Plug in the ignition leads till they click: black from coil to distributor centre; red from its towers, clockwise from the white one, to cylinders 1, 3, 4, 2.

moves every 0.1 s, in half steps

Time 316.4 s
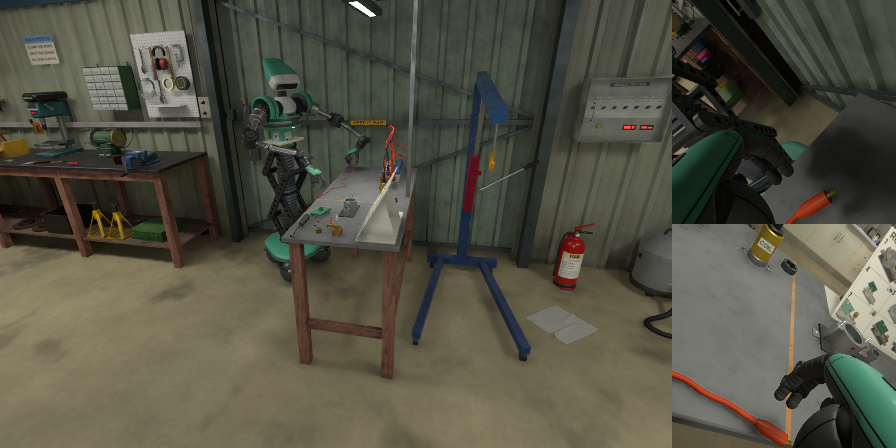C523 R465669810502600496586496449046t515517624i524577625m506577625r490540566l478539559e362595830 L529669953497600503587504450046t515484624i524422626m507423626r490460566l479461559e501592994

hold
hold
hold
R500504500 L500504500
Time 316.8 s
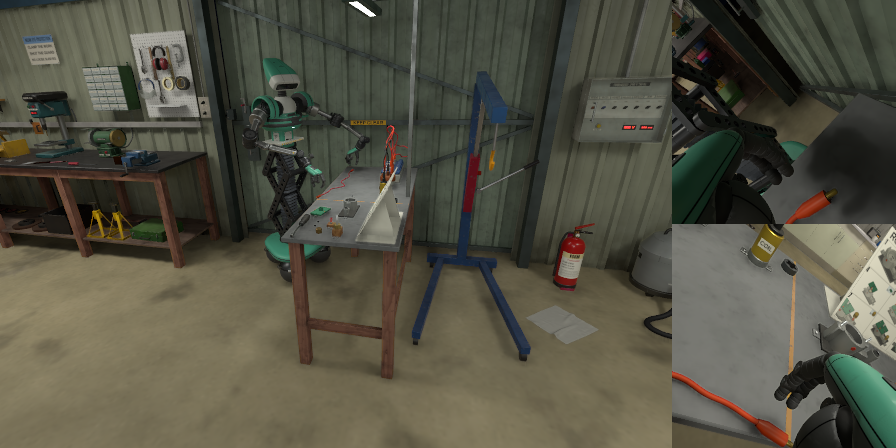C523 R465669810502600496586496449046t515517624i524577625m506577625r490540566l478539559e362595830 L529669953497600503587504450046t515484624i524422626m507423626r490460566l479461559e501592994

R500512502e499522504 L500514502e496524501
R500526502e495540507 L498526500e494542503
R498538500e495552505 L498538500e495554505
R500542498e497554505 L502542500e496556503
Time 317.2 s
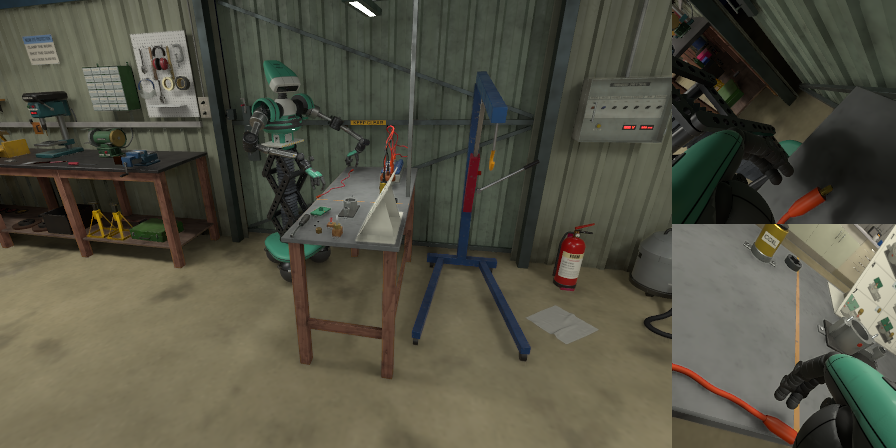C523 R465675810502600496586496449046t515517624i524577625m506577625r490540566l478539559e362602831 L529674953497600503587504450046t515484624i524422626m507423626r490460566l479461559e500599994

R500552500e499558506 L500552500e496560499
R500552500e501556506 L500552500e498556498
R500544500e498550502 L500544500500500500500e500550500
R500538500e498544500 L500538500e501546504
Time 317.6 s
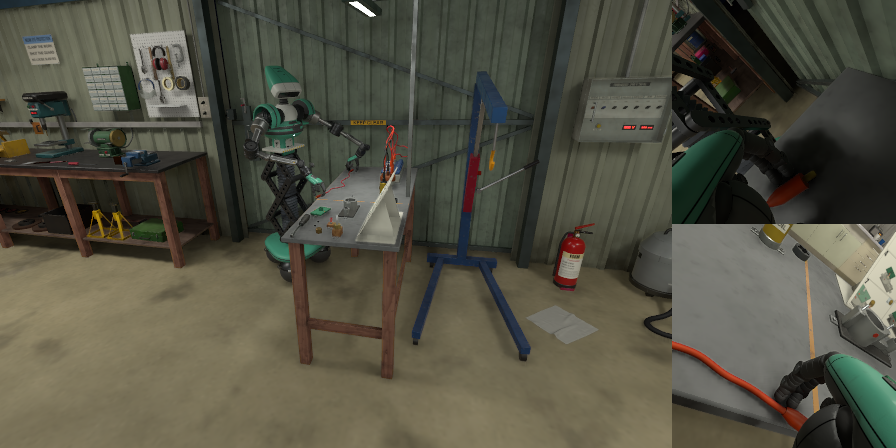C523 R466684810504600496586495449044t515517624i523576625m506576625r490540566l478539559e362613832 L529683953498600502587503450044t515481624i524422626m507423626r490460566l479461559e500611995

R496550501e500546500 L497554505e500552500
R496564501e500550502 L499570504t499503501e499558494
R509506496500500502500m500502501 L511506496500500502500t499502501i500499500
Ri500501501m500500501 Lt499502501m499498501
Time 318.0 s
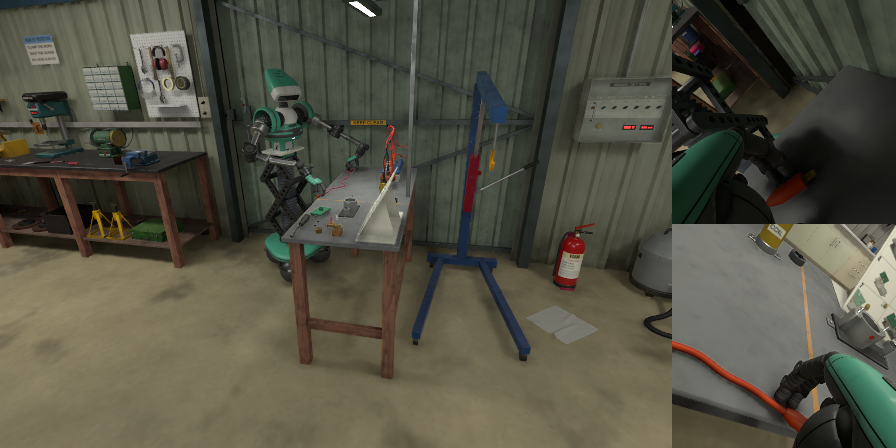C523 R466685810507600494586491449044t515517624i523575625m506576625r490540566l478539559e360617832 L529683953501600501587500450045t515482624i523423626m507423625r490460566l479461559e500614997

Lt499503501
Rm500502501
Ri501504501
R502506500i501504500 Lt500503500
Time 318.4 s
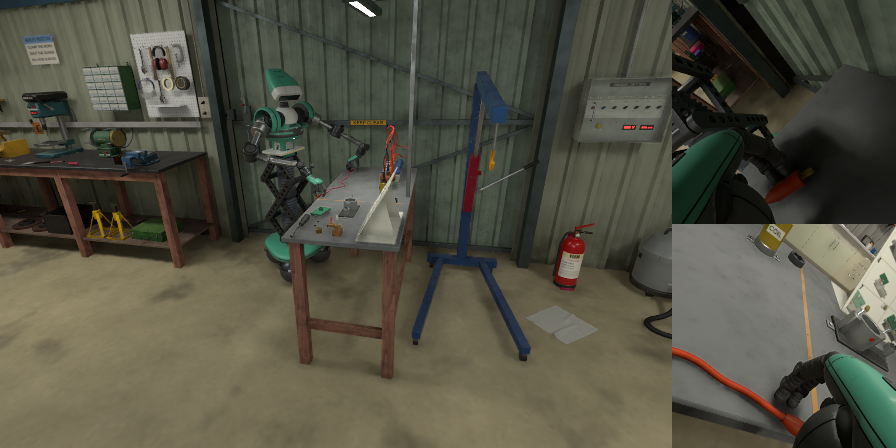C523 R467684809507600494586491449046t515517624i524577626m506578625r490540566l478539559e361617832 L530683952500600501587500450046t515483625i523422625m506422626r490460566l479461559e500614997

R502492500 L500494498497500496500
R502474500 L498474500494500489500m501500499e505476536
R500456500i500499500m500499500 L498456502491500485500t500501500e509460547
R498452500i499498500 L496452503491500485500t500499500e508458543
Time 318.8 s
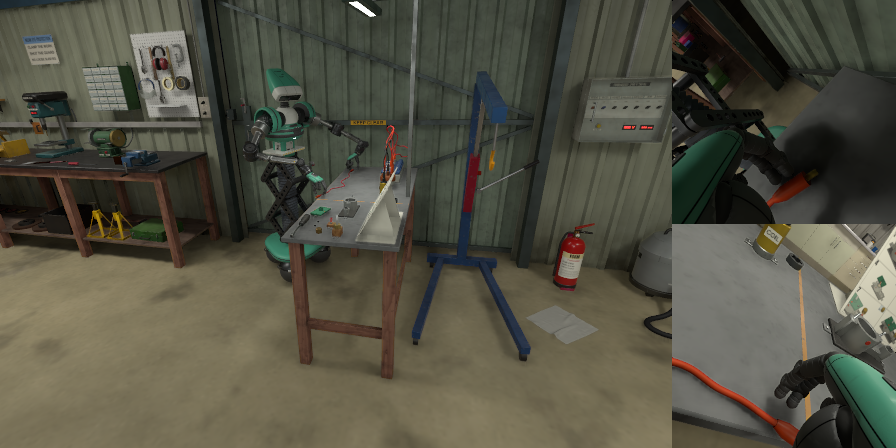C523 R467680809506600494586492449047t515517624i524579626m506578626r490540566l478539559e360615831 L531678952507600497587492451048t515485625i523422625m506422625r490460566l479461559e501610999

R498468500 L494468501494500491500e503472528
R500488500 L498488500m500500501
L500500500500500500500t500499500
hold
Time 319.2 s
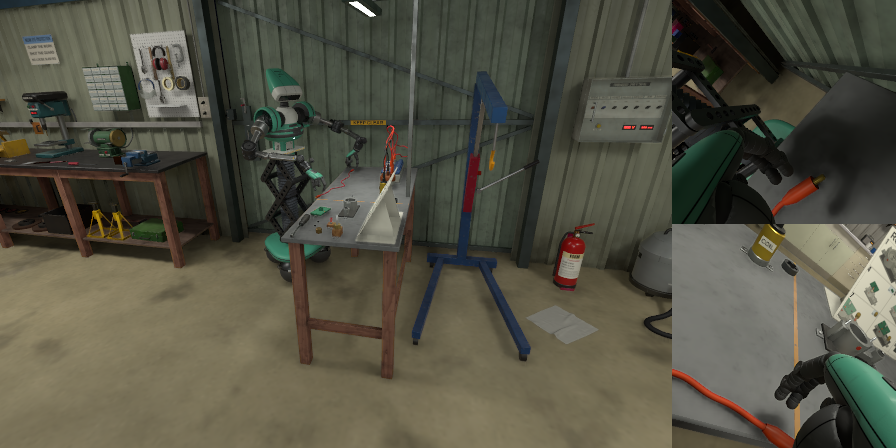C523 R467675809506600494586492449046t515516624i523578626m506577626r490540566l478539559e359613830 L530674952512599495586487451047t515485625i523422625m507422626r490460566l479461559e502606999

hold
hold
B500495505
B499484515
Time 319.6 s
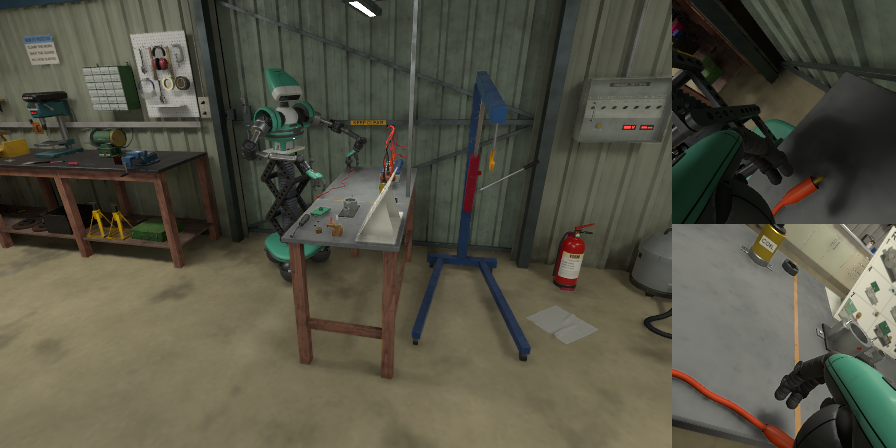C523 R468675809506600494586492449046t515516624i523578626m506577626r490540566l478539559e360613829 L530674953512599495586487451047t515484625i523422625m507422626r490460566l479461559e501606999

B498472528
B497462537
B497456542
B497454543
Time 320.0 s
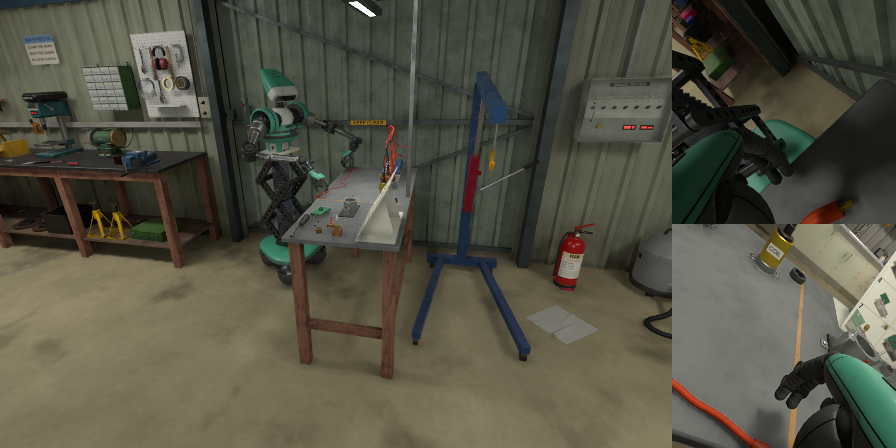C523 R471675804507600495590492458046t515516624i523578626m506577626r490540566l478539559e362613813 L519674953512599496591487460047t515484625i523422625m507422626r490460566l479461559e485606999

B498458541
B498467533
B499479522
B499491510
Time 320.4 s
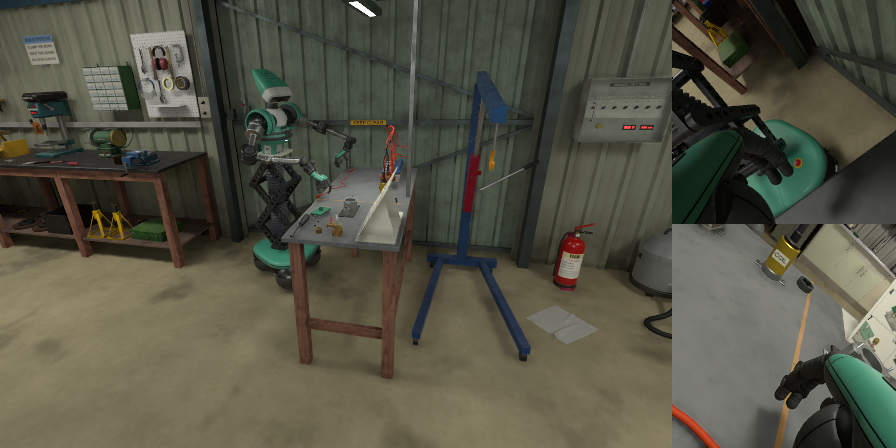C523 R476676799507600496594492467046t515516624i523578626m506577626r490540566l478539559e366613798 L509674951513599498594487469047t515484625i523422625m507422626r490460566l479461559e470606999

hold
hold
hold
hold
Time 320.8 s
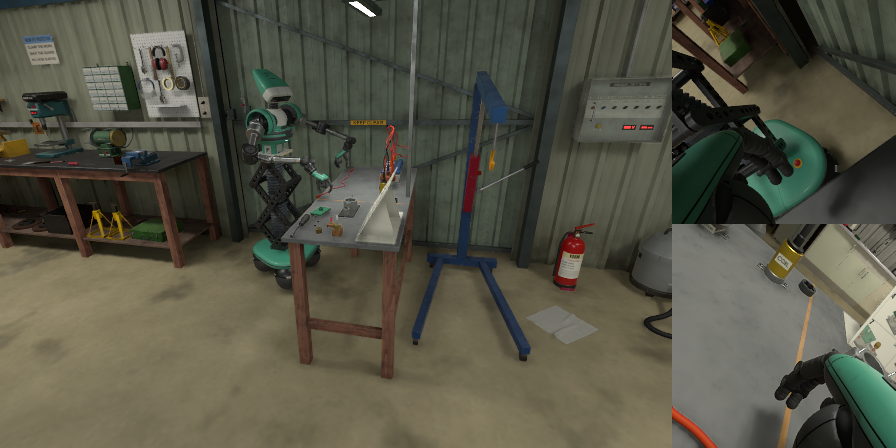C523 R477675800507600496594492468046t515516624i523578626m506577626r490540566l478539559e367613798 L509674953513599497594487470047t515484625i523422625m507422626r490460566l479461559e470606999

hold
R500494498 L500488498498490500500
R498486502 L502478502496478499500
R499480504500502500500 L505476503496466499500
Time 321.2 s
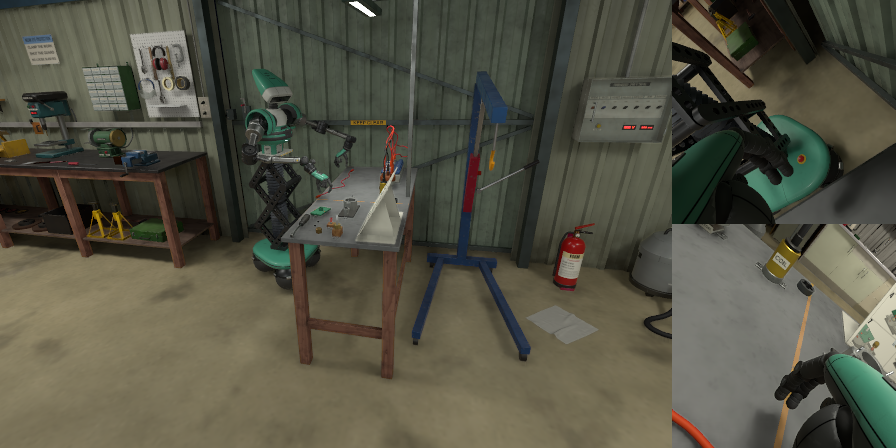C523 R476674799507600496594492467046t515516624i523578626m506577626r490540566l478539559e366612797 L509672952513599497596487477047t515484625i523422625m507422626r490460566l479461559e469605999

R496480503 L505480503496458499500
R496480501500504500500 L506482501493452497500
R494480501500504500500 L506480501491446498500
R492480503500506502500 L506480501491444498500
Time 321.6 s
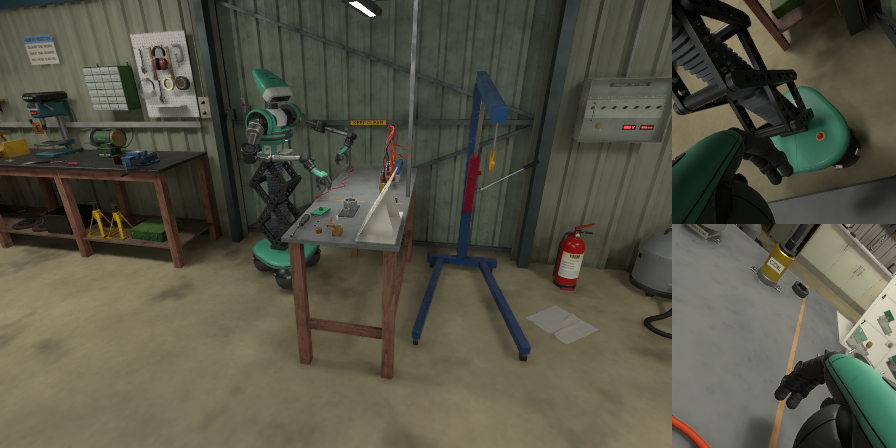C523 R475670800507600496593492465046t515516624i523578626m506577626r490540566l478539559e366611796 L510668953515599497598485512047t515484625i523422625m507422626r490460566l479461559e466604999

R492478503500506502500 L508478501491442498500
R493476505498506502500 L508480501491442498500
R491476504498506500500 L508480501491442498500
R491474504500506500500 L508480501491442498500
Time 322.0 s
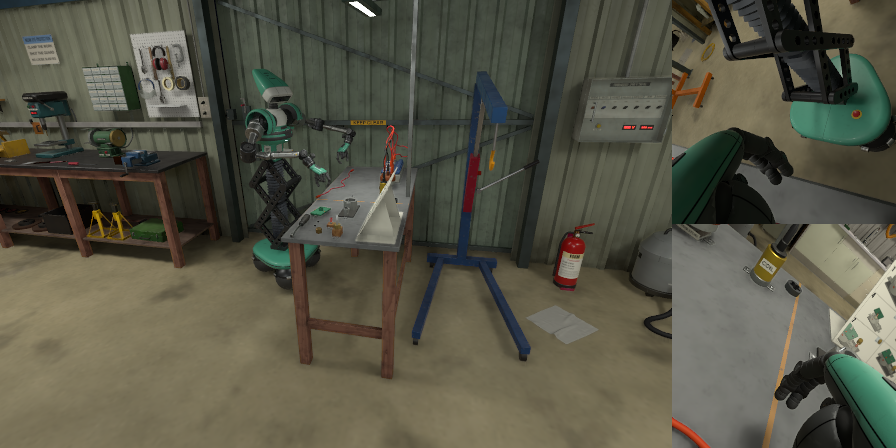C523 R474665801506600495592493461046t515516624i523578626m506577626r490540566l478539559e365609796 L512663953518598499584485553047t515484625i523422625m507422626r490460566l479461559e462601999

R489472504500506502500 L508480501491444496500
R489470506500506502500 L511480502491444496500
R489470506500506502500 L511478502491442498500
R487472505500508502500 L510480500491442498500
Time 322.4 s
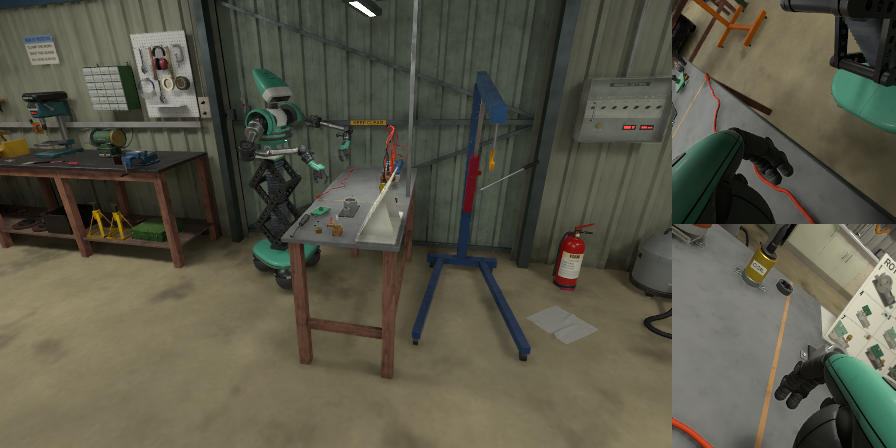C523 R471659802505600495590494457046t515516624i523578626m506577626r490540566l478539559e364606795 L514659953520598501554488583047t515484625i523422625m507422626r490460566l479461559e456596999

R489472504500508500500 L510480500491442498500
R489474506500506500500 L508480501491442498500
R489476504500506502500 L508480501491442498500
R491478504500506502500 L510480500491442496500
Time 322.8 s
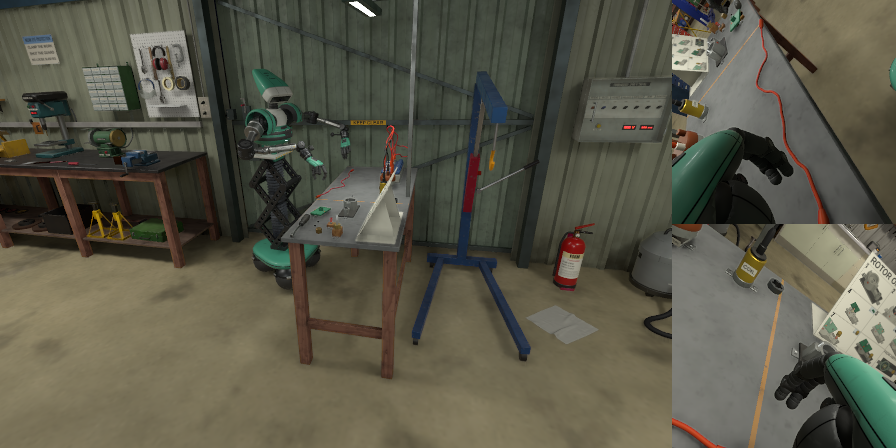C523 R469654803504600495587494452046t515516624i523578626m506577626r490540566l478539559e363604794 L516655953521598504514493599047t515484625i523422625m507422626r490460566l479461559e450588999

R491478506500504502500 L510480500491442496500
R491480506498504502500 L510480500491442498500
R492482503498504500500 L510480500491442498500
R492482503500504500500 L510480500491442498500
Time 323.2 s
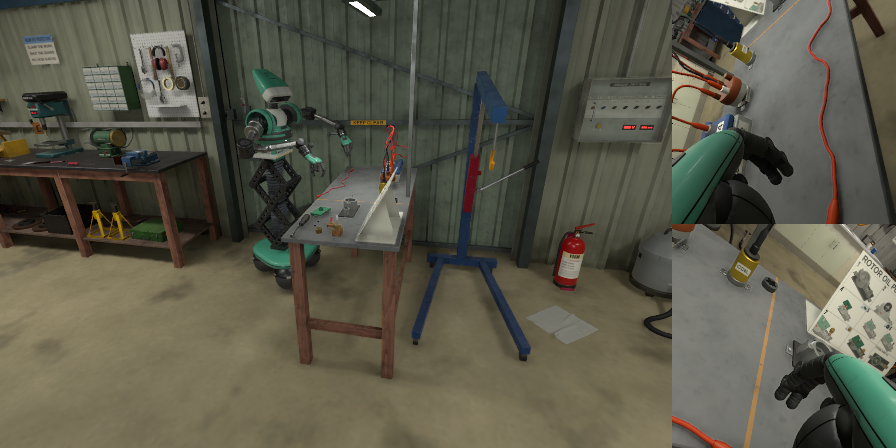C523 R467649804503600494586494449046t515516624i523578626m506577626r490540566l478539559e362602793 L519650953521598506472500596047t515484625i523422625m507422626r490460566l479461559e446580999

R492482501500504502500 L510480500491442498500
R494484501500504502500 L510480500491442498500
R494486503500504500500 L513480502491442498500
R494486503500504500500 L513482502493446497500
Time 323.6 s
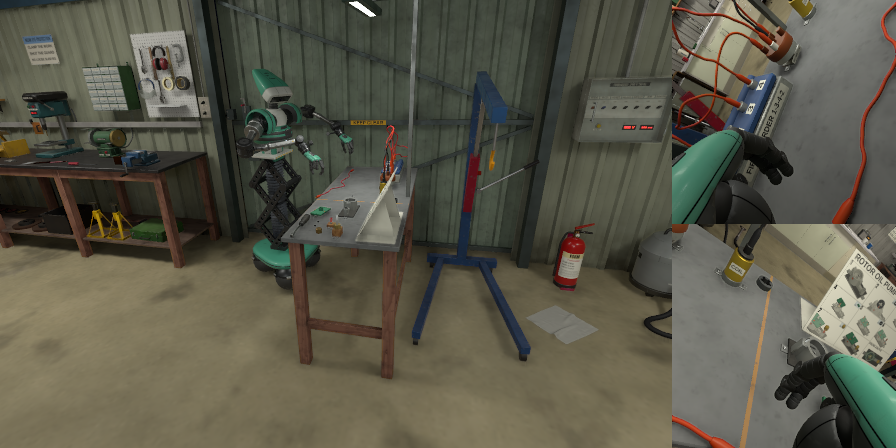C523 R466646805503600494584495446046t515516624i523578626m506577626r490540566l478539559e362601793 L521646953519598509435506576047t515484625i523422625m507422626r490460566l479461559e444577999

R494486503 L510482500493452497500
R494488503500502500500 L510482500493460497500
R494488503 L510482500496468499500
L506488501498480498500
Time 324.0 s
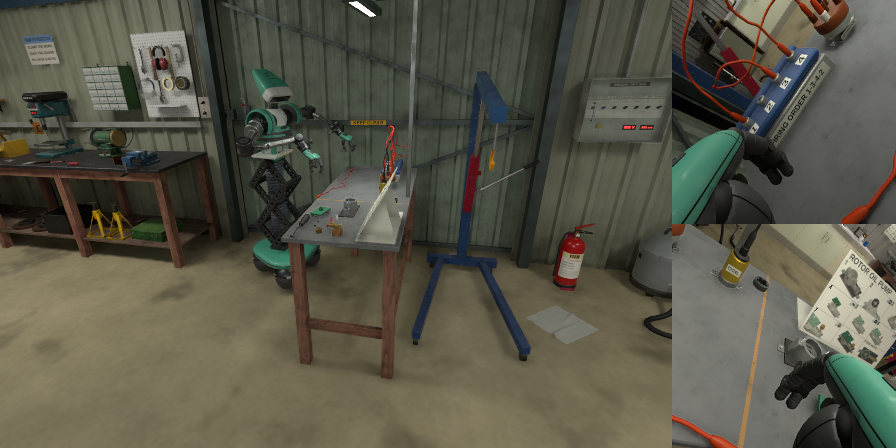C523 R464643805502600494583495445046t515516624i523578626m506577626r490540566l478539559e362600792 L523642954518598510416510553047t515484625i523422625m507422626r490460566l479461559e445578999

hold
hold
hold
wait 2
R500508500e502510500 L500510500e502510500
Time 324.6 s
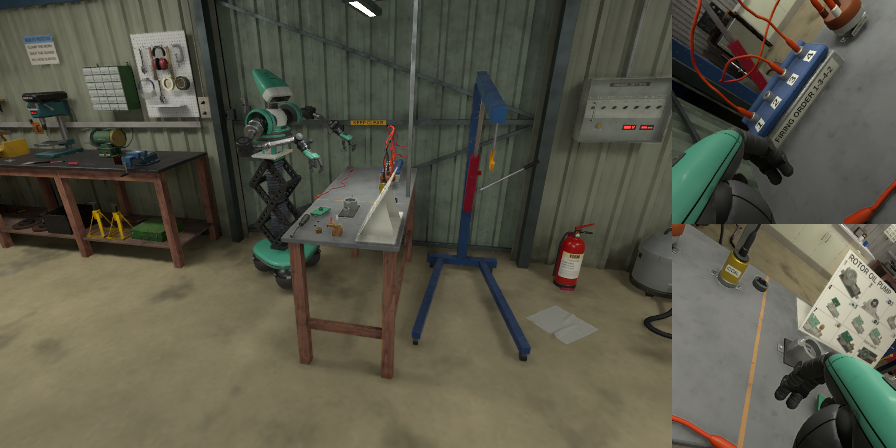C523 R464643805502600494583495445046t515516624i523578626m506577626r490540566l478539559e362600792 L523642954518598510414511550047t515484625i523422625m507422626r490460566l479461559e446579999

R500524500500500502500e502530502 L500524500500500502500e504522499
R500542500e502548502 L500542500e504534499
R502552498e500556502 L502550500e506538499
R500554500e500556502 L500554500e506540499
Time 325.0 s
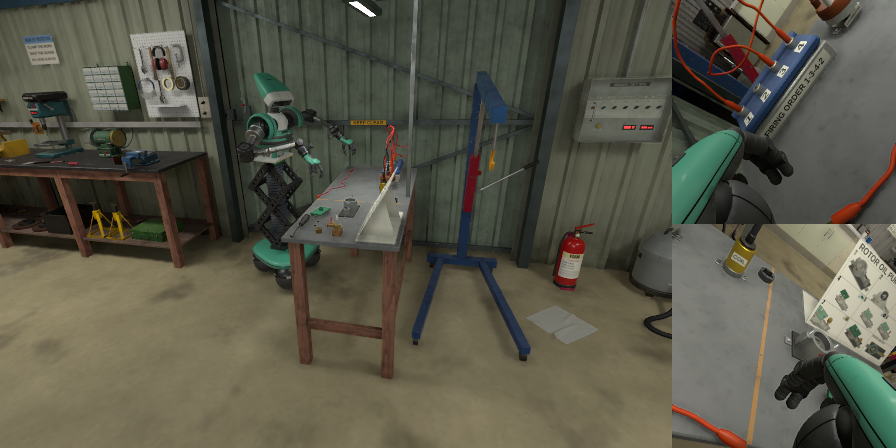C523 R464653805501600495583496445046t515516624i523578626m506577626r490540566l478539559e362608793 L523652954517598510414510550047t515484625i523422625m507422626r490460566l479461559e447585999

R500548500e500550500 L500548500e506536499
R500540500e502546498 L500540500e504530499
R500542500e502546498 L498544500e506530499
R500542500e502546498 L500542500e506528499
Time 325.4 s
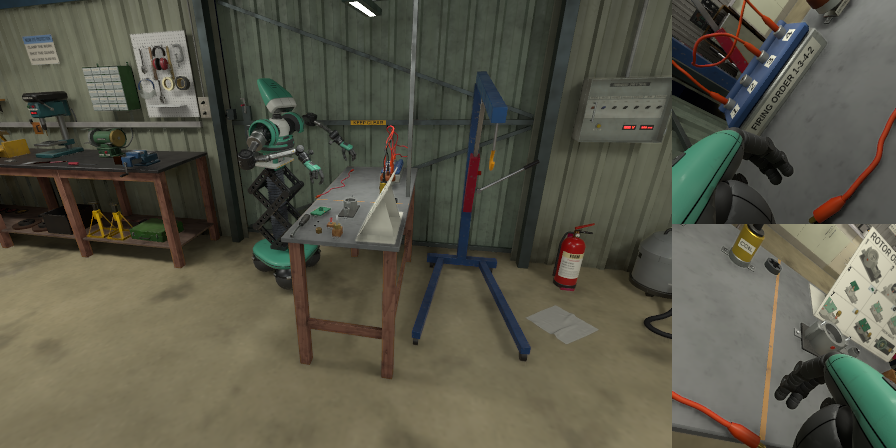C523 R464663805501600494583496445046t515516624i523578626m506577626r490540566l478539559e362619792 L523662954517598510414510550047t515484625i523422625m507422626r490460566l479461559e448592999

R500542500e502546498 L502538500e506526497
R500536500e502546498 L500536500e504520497
R498524500e501542496 L498526500e502512498
Re500530500
